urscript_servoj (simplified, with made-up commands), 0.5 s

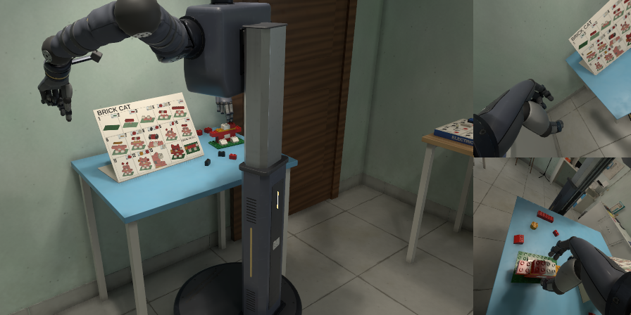R joints 29 66 -53 79 100 -91 -130, 347 -435 123, -2 -3 -100, -71 71 0, 49, tips 15 15 124, 23 78 126, 6 79 126, -10 39 65, -21 39 59. L joints 62 129 -77 131 114 -37 -28, 291 449 373, 0 0 -100, -94 34 0, 31, tips 15 -15 124, 15 -78 125, 6 -43 74, -10 -40 66, -21 -40 59. Torso joints 829. Base. Camera -778 1125 722, 52 -76 -39, -82 -57 -1
right: servoj([0.5123, 1.1515, -0.9180, 1.3872, 1.7412, -1.5968, -2.2746])
right: rq_move(125)
right: set_thumb([0.015, 0.015, 0.124])
right: set_index([0.023, 0.078, 0.126])
right: set_middle([0.006, 0.079, 0.126])
right: set_ring([-0.010, 0.039, 0.065])
right: set_little([-0.021, 0.039, 0.059])
left: servoj([1.0787, 2.2525, -1.3464, 2.2872, 1.9965, -0.6434, -0.4855])
left: rq_move(173)
left: set_thumb([0.015, -0.015, 0.124])
left: set_index([0.015, -0.078, 0.125])
left: set_middle([0.006, -0.043, 0.074])
left: set_ring([-0.010, -0.040, 0.066])
left: set_little([-0.021, -0.040, 0.059])
set_torso([0.829])
set_base([0.000, 0.000, 0.0000])

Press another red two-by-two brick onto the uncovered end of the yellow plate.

right: servoj([0.5411, 1.0959, -0.8881, 1.2882, 1.8333, -1.4876, -1.9917])
right: rq_move(124)
right: set_thumb([0.015, 0.014, 0.124])
right: set_index([0.023, 0.079, 0.126])
right: set_middle([0.006, 0.079, 0.125])
right: set_ring([-0.010, 0.041, 0.066])
right: set_little([-0.021, 0.039, 0.060])
left: servoj([1.0783, 2.2515, -1.3477, 2.2865, 1.9957, -0.6424, -0.4858])
set_base([0.000, 0.000, -0.0001])
